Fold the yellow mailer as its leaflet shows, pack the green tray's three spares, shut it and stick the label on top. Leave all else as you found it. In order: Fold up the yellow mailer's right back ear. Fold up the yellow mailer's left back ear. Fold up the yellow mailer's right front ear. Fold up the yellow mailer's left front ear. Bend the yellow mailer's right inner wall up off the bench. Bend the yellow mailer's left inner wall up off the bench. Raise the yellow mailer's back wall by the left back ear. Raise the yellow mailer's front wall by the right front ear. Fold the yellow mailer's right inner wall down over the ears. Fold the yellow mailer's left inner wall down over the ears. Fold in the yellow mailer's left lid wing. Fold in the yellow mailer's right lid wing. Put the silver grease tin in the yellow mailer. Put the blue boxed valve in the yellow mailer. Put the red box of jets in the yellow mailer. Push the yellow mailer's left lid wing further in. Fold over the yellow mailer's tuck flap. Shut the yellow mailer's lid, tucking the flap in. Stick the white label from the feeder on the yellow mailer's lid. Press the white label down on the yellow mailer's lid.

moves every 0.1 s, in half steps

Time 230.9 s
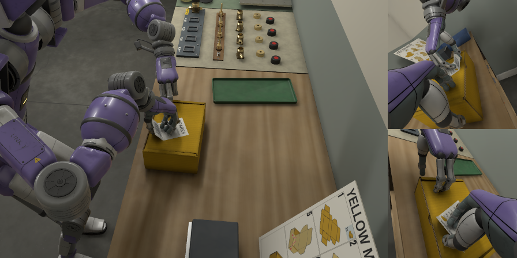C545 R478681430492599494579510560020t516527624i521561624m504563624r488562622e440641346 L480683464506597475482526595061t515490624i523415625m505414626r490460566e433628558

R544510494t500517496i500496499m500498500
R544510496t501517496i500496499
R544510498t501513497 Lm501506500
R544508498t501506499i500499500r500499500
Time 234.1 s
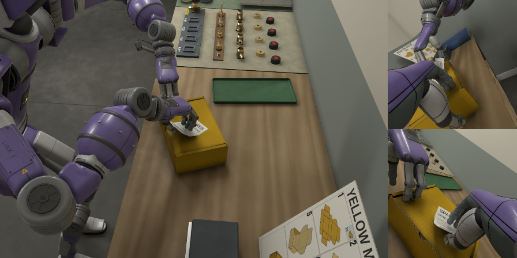C545 R492676427517598513578478559021t514529624i521564626m504565625r487565622e433644340 L480684464506597475482526595060t515490624i523415625m506416625r490460566e434628558

R492496494519500475500
R494496494519500475500
R492496494519500473500
R492498496519500473500
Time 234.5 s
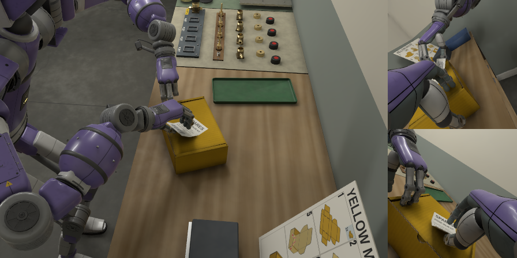C545 R490675426536590526572456554021t514529624i521564626m504565625r487565622e423649335 L480684464506597475482526595060t515490624i523415625m506416625r490460566e433628558

R492498494519500475500
R494498494517500479500
R494500496515498481500
R496502498509500488500
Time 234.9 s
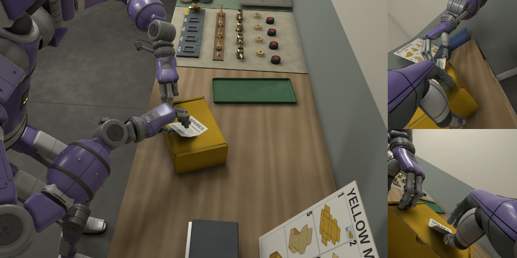C545 R489674426548579537563439548021t515529624i521564626m504565625r487565622e413654332 L480684464506597475482526595060t515490624i523415625m506416625r490460566e433628558

R500502500504500496500
hold
hold
Rt500502500i500497500m500497500r500497500
R502502502t500504500i500494500m500495500r500495500
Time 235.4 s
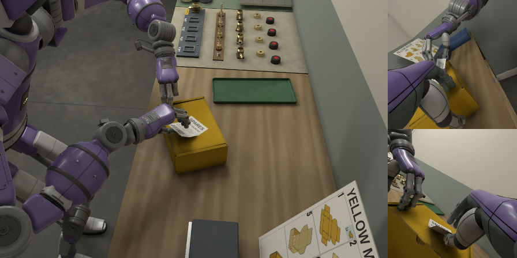C545 R489674426549579538563438548020t515529624i521564626m504564625r487565622e412655332 L480684464506597475482526595060t515490624i523415625m506416625r490460566e433628558

Rm500495500r500495500 Lm500508499
Rt500504500i500494500m500494500r500495500
Rt500504500i500494500m500494500r500495500
Rt500504500i500494500m500494500r500495500 Lm500508500
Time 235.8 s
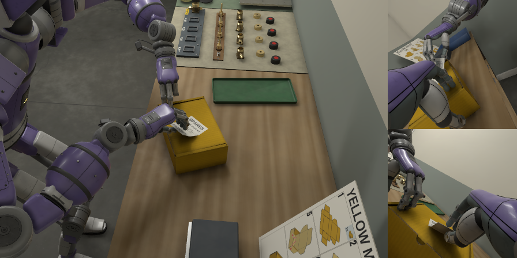C545 R489674426549579537563438548008t515534624i521557626m504557626r487558622e412656332 L480684464506597475482526595060t515490624i523415625m506416625r490460566e434628558

Rt500504500i500494500m500494500r500495500
Rt500504500r500495500
Rt500504500m500497499r500496500
Rt500505500
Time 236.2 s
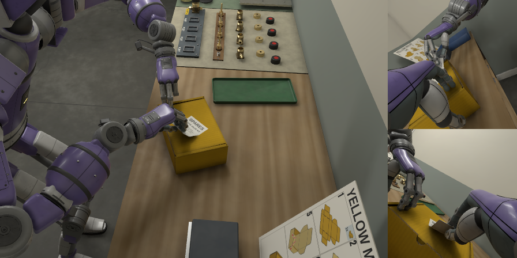C545 R489674426549579537563438548000t515538625i521552626m504552626r487552622e412656332 L480684464506597475482526595060t515490624i523415625m506415625r490460566e434628558

Rt500506499
Rt501507498i499493498m500496499r500495500
Rt501512495i499489496m501494497
Rt502517493i499487495m501492497 Lm500509501
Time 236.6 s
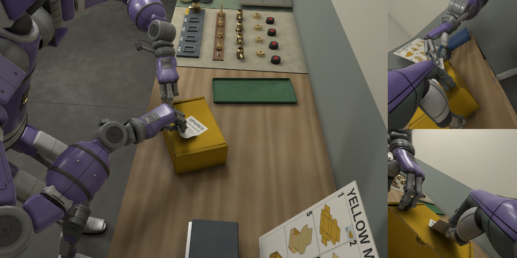C545 R489674426549579537563438548000t515539625i521550626m504552626r487548622e412656332 L480684464506597475482526595060t515490624i523415625m506415625r490460566e434628558

R502500500m501494497
R506498502t502518493m500494497
R508496506498500502500
R508494506
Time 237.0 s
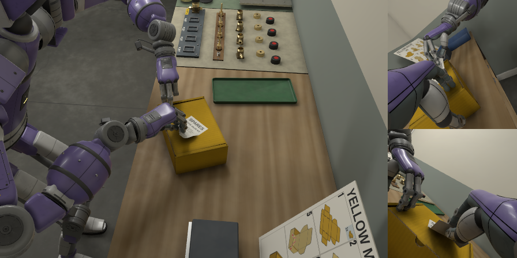C545 R490674426549579537563439548000t515539624i523549625m504551625r487547622e413655333 L480683464506597475482526595060t515490624i523415625m507416626r490460566e433628558

R510494507
R510496507
R502500500 L502500500500500500500
R500506500
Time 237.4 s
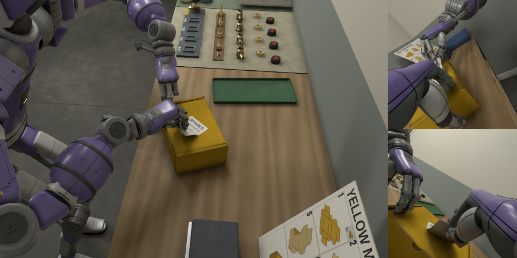C545 R491672427548580537563439548000t515539624i523549625m504551625r487547622e414655333 L480683464507596474482527595058t515490624i523415625m507419626r490460566e433628558

Lm499505499
Lm500501499
L500504502m500499499
Lm500498499
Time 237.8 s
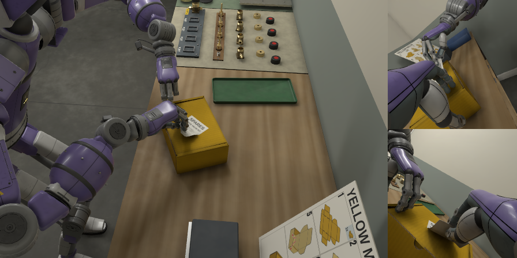C545 R491673427548580537563439548000t515539624i523549625m504551625r487547622e414655333 L480683464507596474482527595057t515490624i523415625m506421625r490460566e433628558

Lm500498500
R502502500 L502494498m500497500
L508482496504500502500
L525476491512500503500m500497500
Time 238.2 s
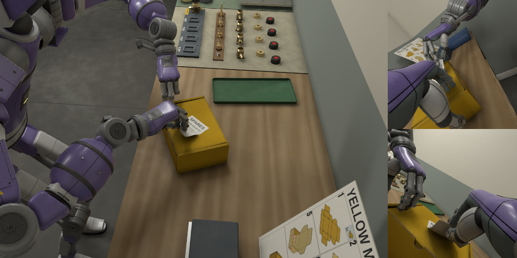C545 R491673427548580537563439548000t515539624i523549625m504551625r487547622e414655333 L481681464505597476482524595059t515490624i523415625m506418625r490460566e434627558

L545480484520500505500
L553490481524500507500
L549498483522500507500
L533508490516500503500
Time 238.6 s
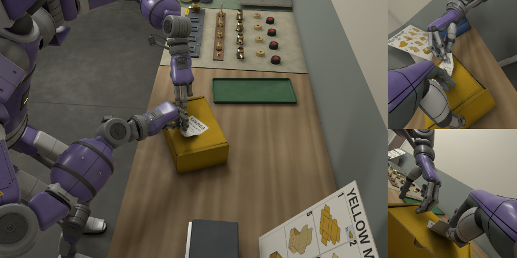C545 R491673427548580537563439548000t515539624i523549625m504551625r487547622e414655333 L491680461500600492481508598059t515490624i523415625m506416625r490460566e445624549

L512518497e515496485
L502522500e504500496
L500522502
R504498502496500506500 L500522502m500499501
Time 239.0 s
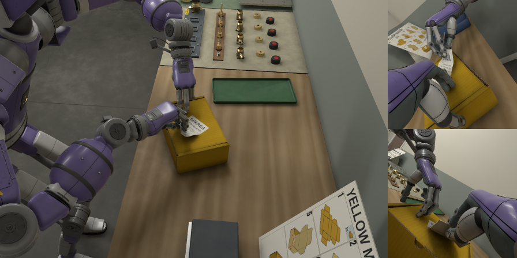C545 R491673427548580536564440548000t515539624i523549625m503551625r487547622e414655333 L492682460502600492481508598059t515490624i523416625m507417624r490460566e447624547

R508492506489500513500 Lm500498502
R514490509483500519500
R515490511481500523500 Lm499497503
R515490511481500523500 Lm499496503
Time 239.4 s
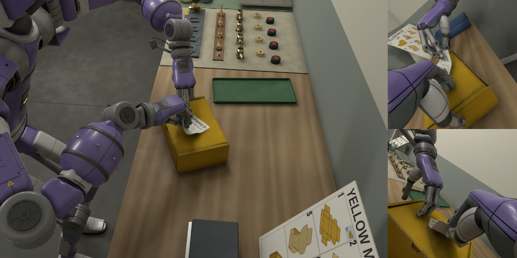C545 R493671429536590526571456555000t515539624i523549625m503551625r487547622e424649335 L492682460502600491481509598058t515490624i524416625m507418624r490460566e447624547

R513490511481500523500
R515492511481500525500 Lm499495503
R517492513481500525500
R517494513479500523500 Lm499494504
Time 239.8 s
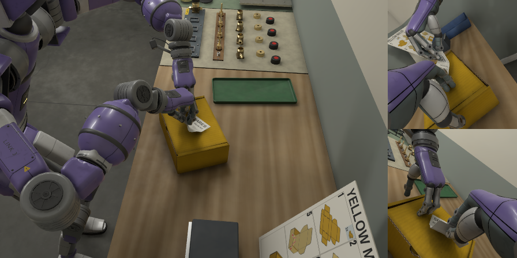C545 R495670431519597512577477559000t515539624i523549625m503551625r487547622e435643342 L492682460503600491481509598059t515490624i523416625m507418624r490460566e447624547

R517494513479500523500
R517496513483500523500
R517496511483500521500t503518493m501493497 Lm499493503
R515496511485500517500 Lm499492503
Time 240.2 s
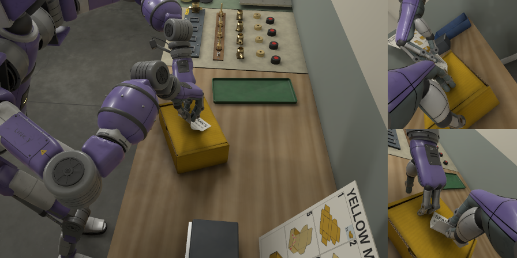C545 R498669433503600499579498561000t515539624i523549625m504551626r487547622e445637350 L492682460503600491482509598059t515490624i524416625m506418625r490460566e447624547

R515496511487500515500
R515494511489500511500 L500522502
R514492509494500508500 Lm499491503
R510496505
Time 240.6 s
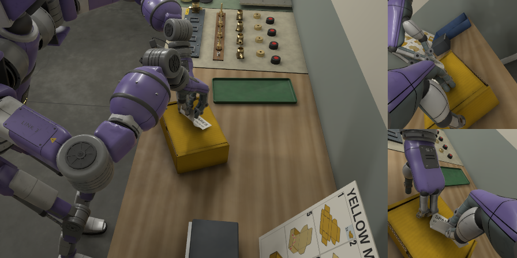C545 R499667435496600493579508561000t515539624i523549625m504551626r487547622e450633357 L492682460503600491482509598059t515490624i524416625m506417625r490460566e447624548

Re502492502
R504502500500500500500 Lm499490503
hold
R502502500 Lm498489504
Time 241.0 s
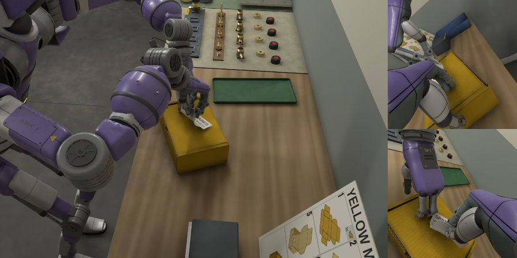C545 R500667435496600492579508561000t515539624i523549625m504551626r487547622e450632357 L492682460503600491481509598059t515490624i524416625m506417625r490460566e447624548

hold
Lm498488504
R504502498 Lm499488503
hold
Lm499487503
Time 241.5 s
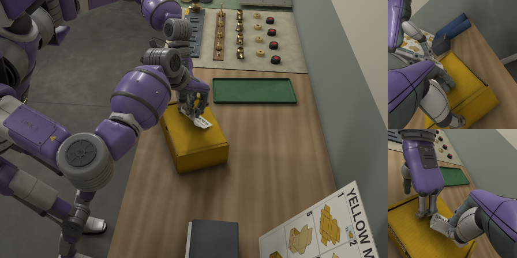C545 R500667435496600492579508561000t515539624i523549625m504551626r487547622e450632357 L492682460503600491482510598059t515490624i524416625m506417625r490460566e447624548

hold
hold
R508494502 Lm499486502
R512486507
R514482509
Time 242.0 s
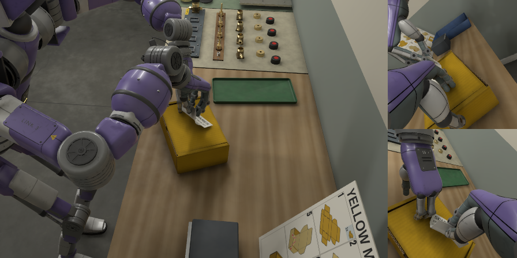C545 R501665435496600493579508561000t515539624i523549625m504550626r487547622e451632358 L492682460503600491481509598059t515490624i524416625m506417625r490460566e447624548

R514482509 Lm499486503
R514476507502500498500 Lm499486503
R510470505504500494500
R504464500511502487500 Lm499485503
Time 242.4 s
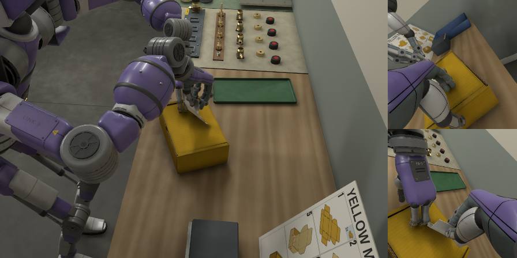C545 R503660437498600494579505561000t515539624i523549625m504550626r487547622e452629360 L492682460503600491481509598059t515490624i524416625m506416625r490460566e446624548

R502466494515506481500
R501480490515510475500
R501494490518514473500
R498502492518516473500
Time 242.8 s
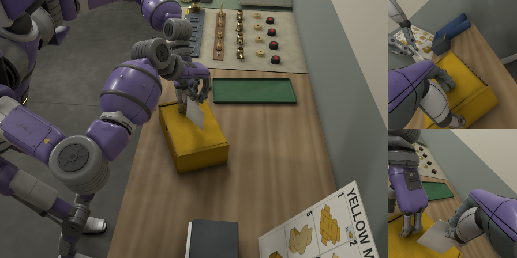C545 R503655436515599505582484555000t515539624i523549625m504550626r487547622e448632353 L492682461503600491481509598059t515490624i524416625m506416625r490460566e446624548

R498504492518516473500 Lm499484503
R499504490518516473500e473530475
R499504490518518473500e475530479
R498506492516518473500
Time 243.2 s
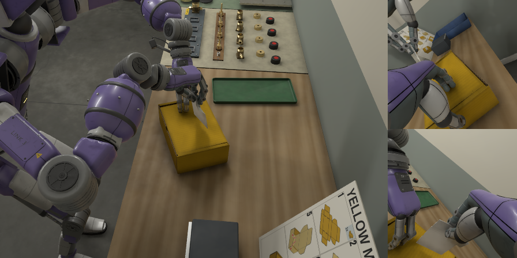C545 R503654435534593513583464543000t515539624i523549625m504550626r487547622e442639348 L492682461503600491481510598059t515490624i524416625m506416625r490460566e446624548

R500506492516516473500t504518493m501493496
R501506490516516473500
R501506490518516473500
R500504492515516475500 Lm499484502
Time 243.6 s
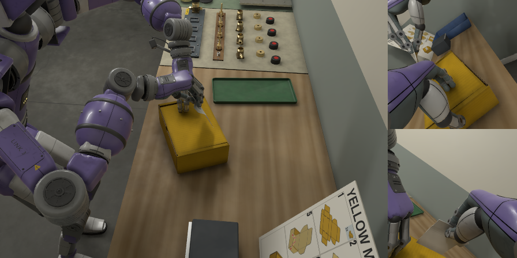C545 R503655433556581519576441525000t516539624i523549625m505550625r487547622e437648346 L492682461503600491481510598060t515490624i524416625m506416625r490460566e446624548

R502504494513514479500
hold
R504502498502502496500
hold
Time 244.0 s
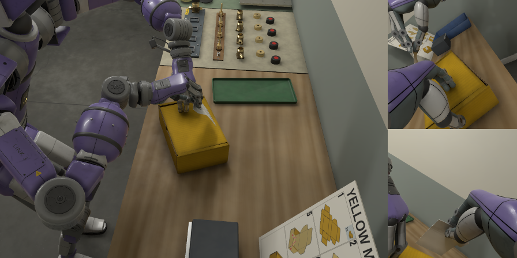C545 R503655433565573520571432517000t516539624i523549625m505550625r487547622e435654347 L492682461503600491481510598060t515490624i524416625m506414625r490460566e446624548

hold
R506516500498498500500
R510530501498496500500 Lm499486502
R510538501498496500500e492506496
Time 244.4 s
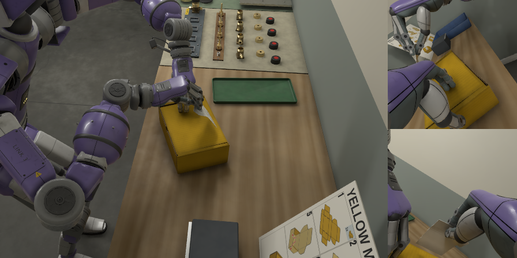C545 R503658433565573520571432518000t516539624i523549625m505550625r487547622e434655347 L492682461503600491481510598060t515490624i524416625m506414625r490460566e446624548

R506540500498496500500 Lm499487502
R496534498498496496500
R484534493500498492500 L500520498
R476536491505500490500t503520492 L500504498
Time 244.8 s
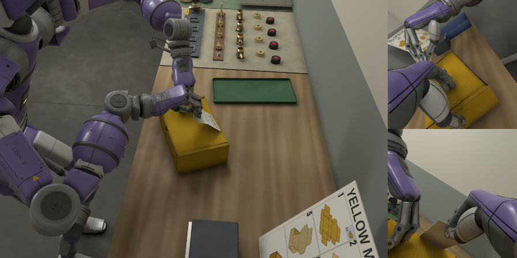C545 R502665433567571521568430521000t516538625i523548625m505550625r487547622e430658346 L492682461503600491481510598060t515490624i524416625m506414625r490460566e446624548

R473538488505500488500 L504488494508498506500m499488502
R474538491505500488500 L521480477510496505500m500493501
R478536493505500490500 L538478462512494503500m501506500
R484536495503500490500 L551482451514494503500m501511499
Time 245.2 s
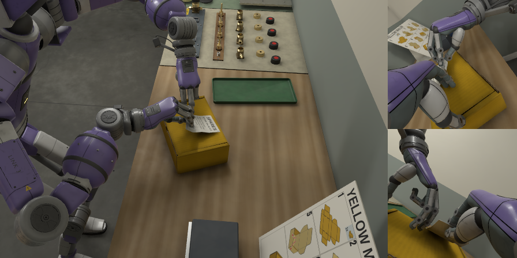C545 R497673431572565523562424518000t516539624i523548625m505550625r487547622e421665344 L496678456500600497479503598066t515490624i524416625m506404627r490460566e452621542

R490530497502500492500e478514499 L555488447514492505500m501511498e552476423
R494518498 L551496451514492503500m500507498
L540502462510494501500
L521516479506496500500
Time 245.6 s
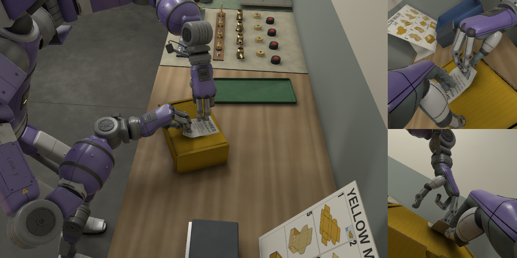C545 R496677430575562524559421517000t516539624i523548625m505550625r487547622e418667343 L507677447497600506474493596060t515491624i524416625m506415625r490460566e461618527

L508524492m500501500
L500526500
L498524502
L498522504
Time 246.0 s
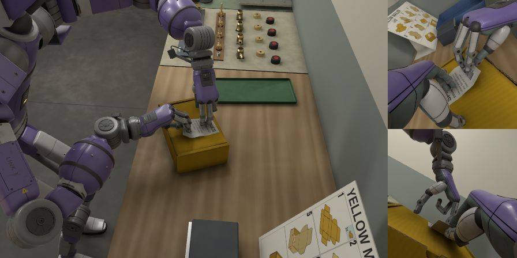C545 R496677430575562524560422517000t516539624i523548625m505550625r487547622e418667343 L508680445498600506473494596059t515490624i524418625m506416625r490460566e462620525

hold
Li500497501
hold
Rt502515495i498492497m500495498 Li500496501
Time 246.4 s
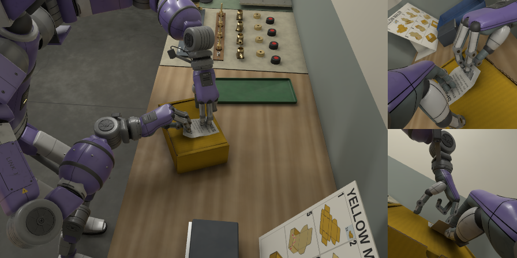C545 R496677430575562524560422517000t516539624i523548625m505550625r487547622e418667343 L508680445498600505473495596058t515490624i524418625m506416625r490460566e462620526

Rt501505498i499498499m500498499 Lm500499501
R500498500t500499500i500501500m500501500r500501500
Rt500499500m500502500r500502500 Li500495501
Rt500499500i501503501m500503500r500503500
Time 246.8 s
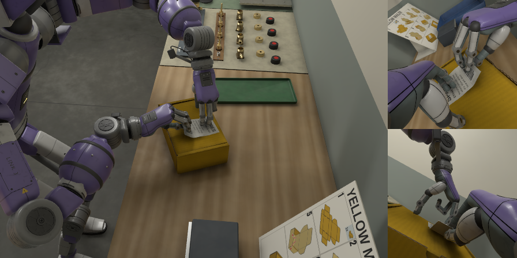C545 R496677431575562524560421517000t515535625i522547625m505551625r487548622e418667344 L508680445498600505473495596059t515490624i524418626m506416625r490460566e462620526

Rt501499499i501505501m500503500r500503500 Li500494500
Rt501497499i500505500m500507500r500507500
Rt500491499i501518502m500512500r500516501 Lm500499500
Rt500489499i500516501m500511500r500512500 Li500493500
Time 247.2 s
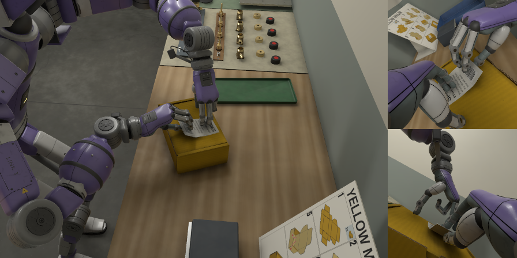C545 R496677431575562524559421517016t515528625i523557626m505560625r487559622e418667344 L508680445498600505473495596059t515490624i524417625m506416625r490460566e462620526

Rt500491499i499515501
Rt500494499i498505499r500504499 Li499493500
R498500500500500500500t500497499i499501499m499501500
Rr500503500 Li499493500
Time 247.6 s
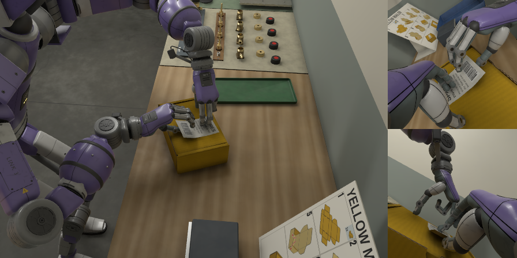C545 R496676431575561524559421517029t515521624i521565625m504565625r487565621e418667344 L508680445498600505473495596060t515490624i524416625m507416625r490460566e462620526

R496500498t500500499 Lm499499501
R492498498t500501500
R484498493t500502500
R474498491
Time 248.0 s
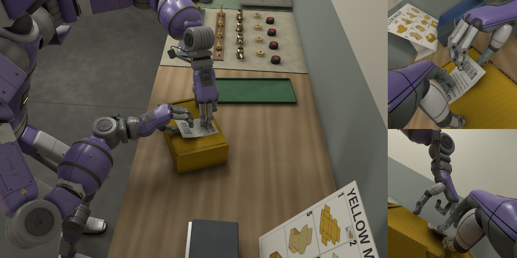C545 R495676430575561524559421517027t515523624i521565625m504565625r487566621e417667343 L508680445498600505473495596061t515490624i523414625m506416625r490460566e462620526

R467498488t500501500 Li500496500
R469500488t500502501 Li500498500m500499502
R473500488498500506500t500504501 Li501498500
R478498491495498514500t500504501 Li501499500
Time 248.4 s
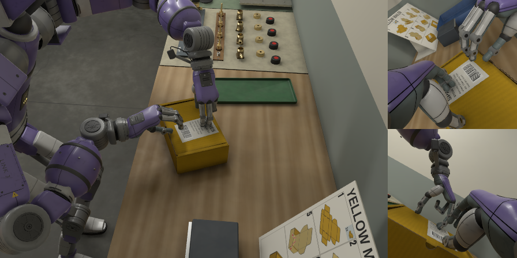C545 R487676428573564524561423518025t515526624i521565625m504565625r487566621e413666340 L508680445499600505473495596061t515490624i523413625m506416625r490460566e462620526

R490494493491496524500
R500492496488496531500e537458490 Li501500500
R506490498486496533500e546454495 Lm500498502
R506492498486494535500e544454498 Li501501500
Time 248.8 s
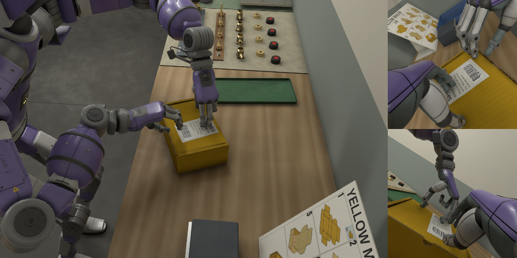C545 R486674427557580519576440526023t515528625i521565625m504565625r487566622e419658338 L508680445499600505473495596061t515490624i524413625m507416625r490460566e462620526

R506492500488494535500e542456502
R510492501488496535500e546454506 Li500502500
R518494503486496535500 Li500502500m499497503
R524496507486496535500 Li500503500
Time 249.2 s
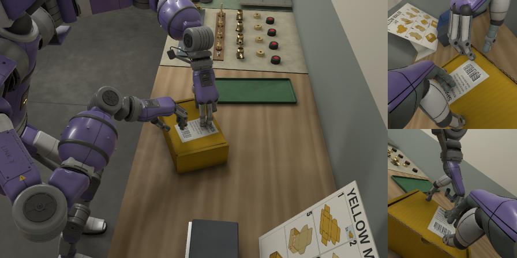C545 R488673427534593512587464534023t515528625i521565625m504565625r487566622e429649339 L508680445499600505473495596060t515490624i524414625m506417625r490460566e462620526

R528498510486496535500
R530498510486496535500 L500520506
R532498510486496535500 Li499500500m500496502
R532498510486496535500
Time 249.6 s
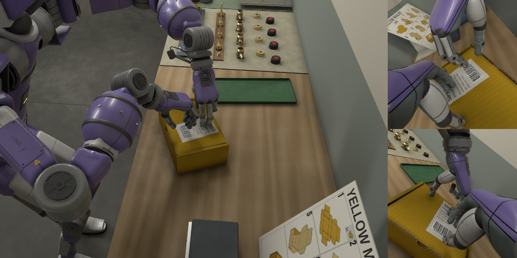C545 R492673428511599504592488538023t515528625i521565625m504565625r487566622e440642346 L508680445499600505473495596059t515490624i524416625m506417625r490460566e462620526

R528500510488498531500 Lm500495502
R524500507490498528500
R516500505493498516500
Li501499500
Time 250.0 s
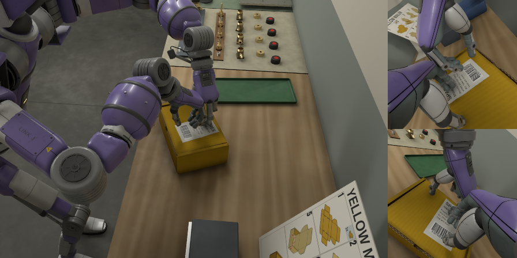C545 R496672429492600496591509540022t515528625i521565625m503563625r487566622e447638353 L508680445499600505473495596059t515490624i523417625m507416625r490460566e462620526

Rm501502501
Rm501503501
R500504502 Li501498500
R494504500m501503500
R488504497 L498518502
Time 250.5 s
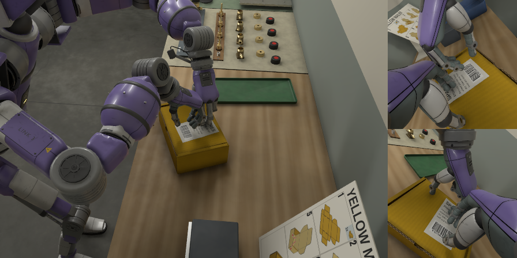C545 R495672429492600496591508540023t515528625i521565625m504566625r487566622e446638353 L508680445499600504473495596059t515490624i524416626m506416625r490460566e462620526

R486506497 L498506504
R486506497 L498492508m499495502
R492504498 L491486522
Rm499499500 L482484535m500499500e482484533
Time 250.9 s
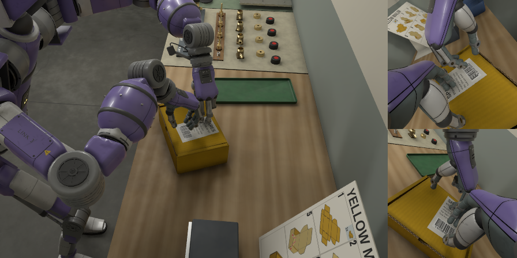C545 R493673428492600496591508540024t515528625i521565625m505567625r487566622e445639352 L507678448498600507473493596062t515490624i524415625m505411627r490460566e461619527

R498500500 L471486555500500500500i500501500m501503499e469486554
L462490564498500500500m501504498e460492564
L453496554
R504502502500500502500 L448504533m500502499
